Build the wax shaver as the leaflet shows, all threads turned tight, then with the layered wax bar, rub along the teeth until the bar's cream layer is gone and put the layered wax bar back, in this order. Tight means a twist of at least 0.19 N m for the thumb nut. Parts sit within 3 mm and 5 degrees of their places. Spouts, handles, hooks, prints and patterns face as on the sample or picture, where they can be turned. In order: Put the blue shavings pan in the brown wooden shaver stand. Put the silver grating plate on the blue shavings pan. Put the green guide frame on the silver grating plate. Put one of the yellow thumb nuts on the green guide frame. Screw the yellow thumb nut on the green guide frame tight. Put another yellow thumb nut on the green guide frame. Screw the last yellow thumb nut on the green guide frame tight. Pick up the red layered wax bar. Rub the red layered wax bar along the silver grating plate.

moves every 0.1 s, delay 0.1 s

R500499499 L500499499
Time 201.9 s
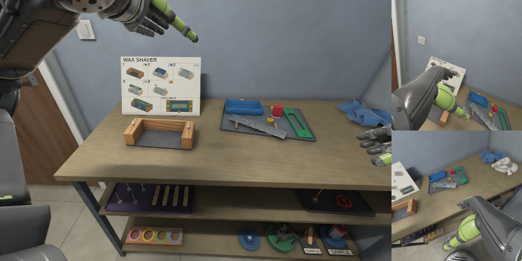C535 R575549307431568526557528577096t515488623i521606624m504606625r487607622l472604602e630554222 L490509357565553555553520418096t515512623i521394624m504394625r487393622l472396602e408529316 E526536

hold
Ri501500500r500489501l500498501
Ri502500500m501500500r500458494l502476507
Ri502500500m502500500r502437467l506446496
Rm502500500r503451448l507440468
Rl505463455
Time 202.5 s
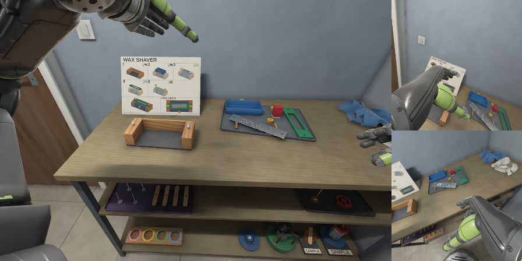C535 R575549307431568526557528577096t515488623i523605624m505606625r488561612l474575609e630554222 L490509357565553555553520418096t515512623i521394624m504394625r487393622l472396602e408529317 E526536

Rl501490466
Rl500500486
Rr500500498l500502495
R499496499r500501496l500501497 L499496499
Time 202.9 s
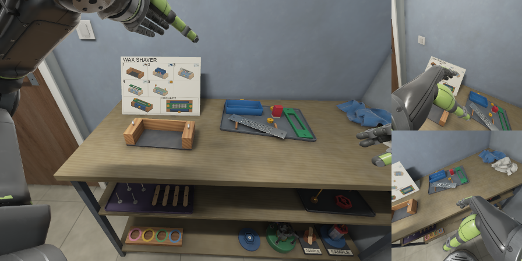C535 R575549307431568526557528577096t515488623i523606624m506606625r490540570l478538562e630554222 L490509357565553555553520418096t515512623i521394624m504394625r487393622l472396602e408529317 E526536

R499490499e500491500 L499489499e500491500
R500481499r500500498e500482500 L499481499e500482500
R500475499r500500499e500477500 L500476499e500477500
R500474499e500477502 L500474499e501477500
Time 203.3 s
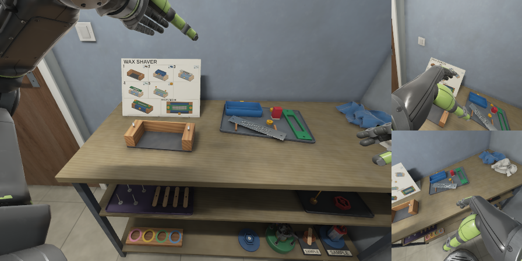C536 R575549306431568526557528577096t515488623i523606624m506606625r490540567l478539560e630553223 L490508357565553555553520418096t515512623i521394624m504394625r487393622l472396602e408529316 E526536

R499476499e500479502 L500476499e501479500
R499479499e500480500 L500480498e500481500
R500487499e501484497 L499487499e498484500
R500495499e501492496 L499494499
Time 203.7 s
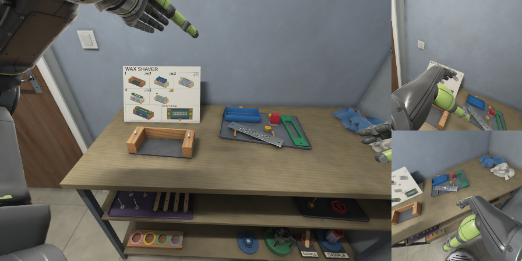C536 R575547306431568526557528577096t515488623i523606624m506606625r490540566l478539560e629553223 L490507357565553555553520418096t515512623i521394624m504394625r487393622l472396602e408528316 E526536

hold
hold
hold
hold
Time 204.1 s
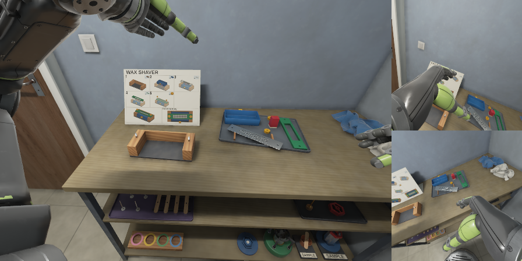C536 R575550306431568526557528577096t515488623i523606624m506606625r490540566l478539560e630554222 L490510357565553555553520418096t515512623i521394624m504394625r487393622l472396602e408529316 E526536

B500500501
B501499506
B504498513
B506496521
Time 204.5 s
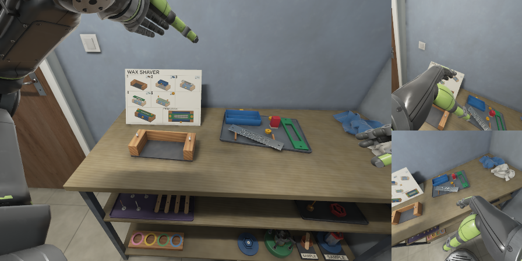C535 R575550306431568526557528577096t515488623i523606624m506606625r490540566l478539560e630554221 L490509357565553555553520418096t515512623i521394624m504394625r487393622l472396602e408529317 E526536

B508495528
B509494536
B511493543
B513491549
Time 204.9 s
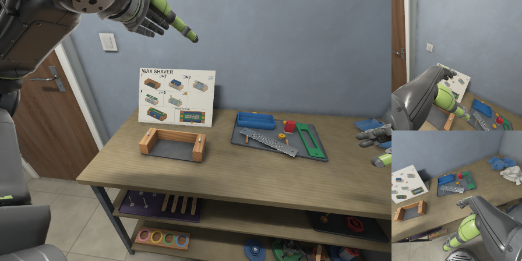C536 R575550306431568526557528577096t515488623i523606624m506606625r490540566l478539560e629554220 L490509357565553555553520418096t515512623i521394624m504394625r487393622l472396602e409529318 E526536

B515490555
B517490561
B518490565
B519489570
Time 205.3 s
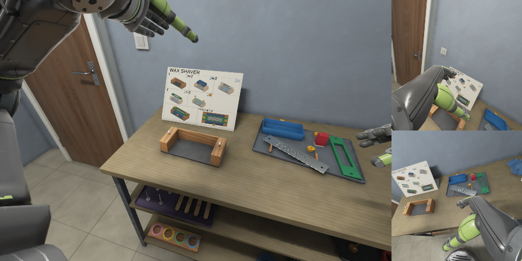C535 R575550307431568526557528577096t515488623i523606624m506606625r490540566l478539560e628554219 L490509357565553555553520418096t515512623i521394624m504394625r487393622l472396602e409529318 E526536

B520488575
B521487578
B522487579
B523487581
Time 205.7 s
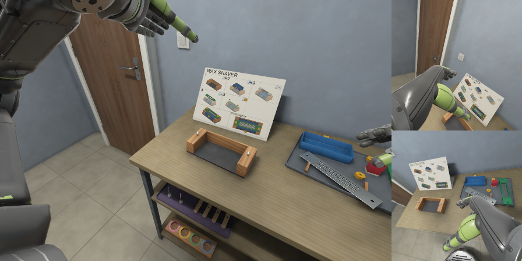C535 R575550306431568526557528577096t515488623i523606624m506606625r490540566l478539560e628554218 L490509357565553555553520418096t515512623i521394624m504394625r487393622l472396602e409529319 E526536

B523487582
B522487582
B522487582
B522487582
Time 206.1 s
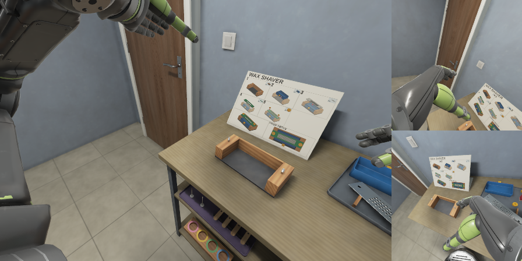C536 R575550306431568526557528577096t515488623i523606624m506606625r490540566l478539560e628554217 L490509357565553555553520418096t515512623i521394624m504394625r487393622l472396602e409529319 E526536

B522487579
B521487578
B520488575
B519489570
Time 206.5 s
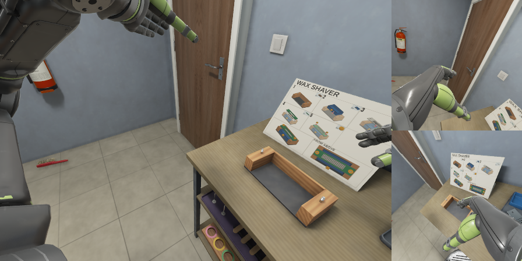C536 R575550306431568526557528577096t515488623i523606624m506606625r490540566l478539560e628554218 L490509357565553555553520418096t515512623i521394624m504394625r487393622l472396602e409529318 E526536

B518489565
B516490560
B515491555
B513492548
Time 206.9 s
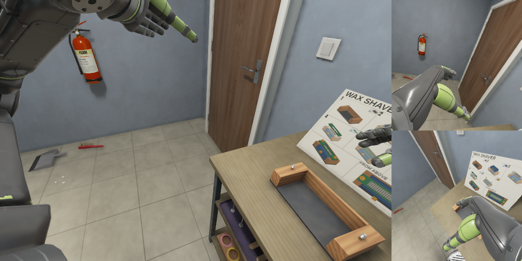C536 R575550306431568526557528577096t515488623i523606624m506606625r490540566l478539560e628554219 L490509357565553555553520418096t515512623i521394624m504394625r487393622l472396602e409529318 E526536

B511493541
B509494534
B507495528
B505497520
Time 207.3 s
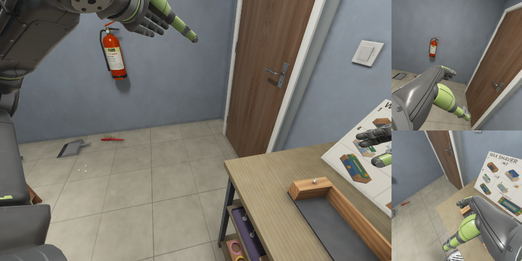C536 R575550306431568526557528577096t515488623i523606624m506606625r490540566l478539560e629554220 L490509356565553555553520418096t515512623i521394624m504394625r487393622l472396602e408529317 E526536

B503498512
hold
hold
hold
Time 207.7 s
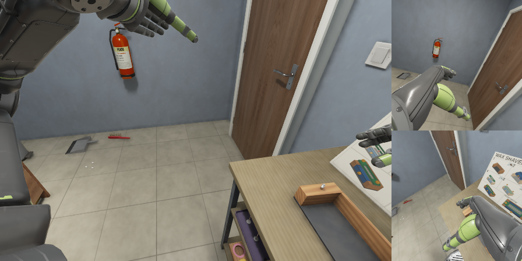C536 R575550306431568526557528577096t515488623i523606624m506606625r490540566l478539560e629554222 L490509356565553555553520418096t515512623i521394624m504394625r487393622l472396602e408529316 E526536

E494500
E476501
E449502
E419504
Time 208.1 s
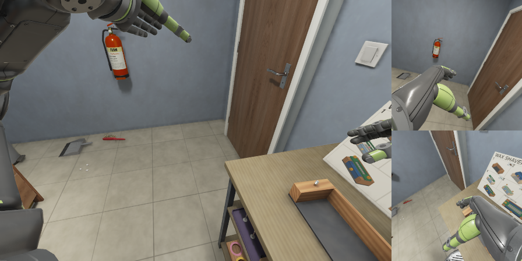C536 R571550310430568522553528580096t515488623i523606624m506606625r490540566l478539560e630554229 L483509356562553558557520421096t515512623i521394624m504394625r487393622l472396602e403529311 E523536

E390505
E366506
E349507
E340507
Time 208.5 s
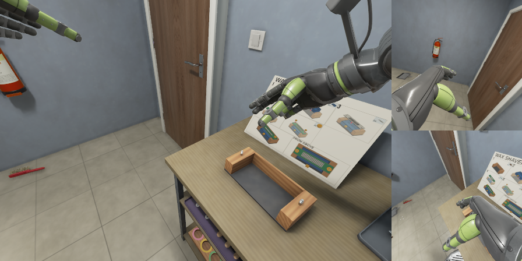C537 R525549334428568488510528595096t515488623i523606624m506606625r490540566l478539560e615553289 L426509334528553580588520456096t515512623i521394624m504394625r487393622l472396602e376528258 E496537

E339507
E346507
E361506
E384505
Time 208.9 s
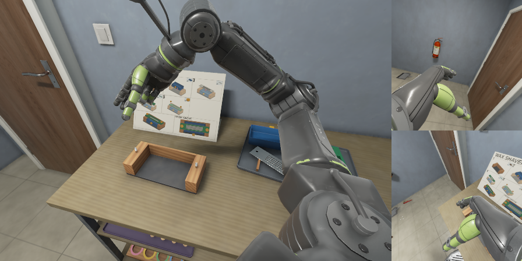C539 R445548323457568441441528576096t515488623i523606624m506606625r490540566l478539560e541552353 L374508254465553577593520529096t515512623i521394624m504394625r487393622l472396602e391528164 E452539

E412504
E444503
hold
hold
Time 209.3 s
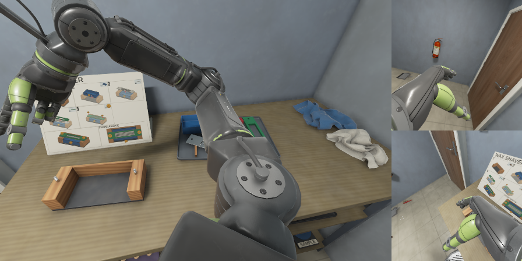C540 R420548303476568431421528555096t515488623i523606624m506606625r490540566l478539560e503552360 L373508216443553563581520555096t515512623i521394624m504394625r487393622l472396602e415527135 E435540

hold
hold
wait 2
R504501505501501500500t500502501i500497501m500498500
R509504512502502499500t500512501i500485501m500488500
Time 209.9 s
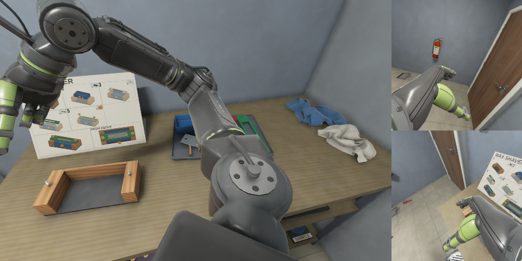C540 R419548301477568430420528553096t515488623i523606624m506606625r490540566l478539560e500552360 L373508213442553562579520557096t515512623i521394624m504394625r487393622l472396602e417527133 E433540

R515508523504503499500t500511501m500488500
R521511532506504498500t500513501i501489500m500488500
R524514539508506498500t500512500i501490500m500488500
R526515542508506498500t500512500i500489500m500488500
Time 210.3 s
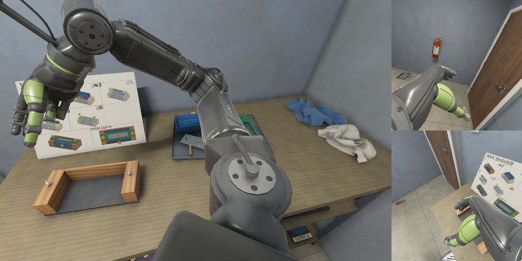C540 R424552310476572435423526558077t515500624i523590626m506594625r490540566l478539560e510553361 L373508213442553562579520557096t515512623i521394624m504394625r487393622l472396602e417527133 E433540

R526516542508506497500t500511500i500489500m500488500
R525516541507506496500t500511500i500488500m500488500
R525516542508507496500t500510500i500488500m500488500
R525515541508507496500t500509500i500494500m500489500
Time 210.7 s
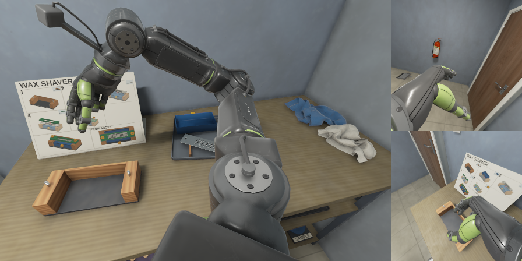C540 R435560329473580446430522568047t515515625i524576626m506578625r490540566l478539560e528554361 L373508213442553562579520557096t515512623i521394624m504394625r487393622l472396602e417527133 E433540

R525516541508507496500t500508500i500495500m500495500
R525516542507507495500t500504500m500497500
R524516542507507495500t500501500
R524516542507507495500t500506499i499496499m500496499r500500499l501500499
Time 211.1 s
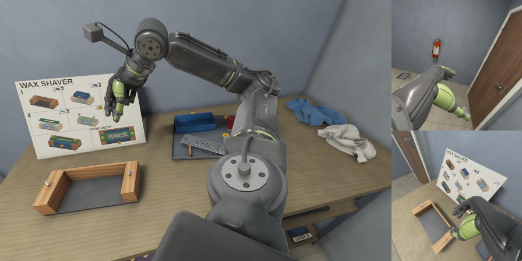C540 R446568351474588460440518578028t515525625i524567626m506568625r490540566l478539560e546552356 L373508213442553562579520557096t515512623i521394624m504394625r487393622l472396602e417527133 E433540

R524516541507507495500t500502500i500500499m500499500r500500499
R524516541507507495500i500501500r499500500
R524516541507507495500r500500501e516498492
R524516541507507494500m500501500
